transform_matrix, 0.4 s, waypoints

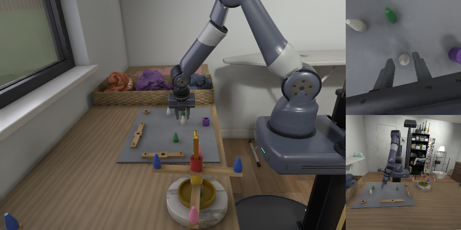R 459 -178 47, 0 -34 -94, -100 -1 0, 36. Camera 422 775 524, 8 -89 -44, -100 -6 -5
matrix: 0.008 -1.000 0.000 0.459 -0.940 -0.007 -0.340 -0.178 0.340 0.003 -0.940 0.047; gripper: 0.036

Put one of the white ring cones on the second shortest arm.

matrix: 0.008 -1.000 0.001 0.459 -0.940 -0.008 -0.340 -0.180 0.340 0.002 -0.940 0.025
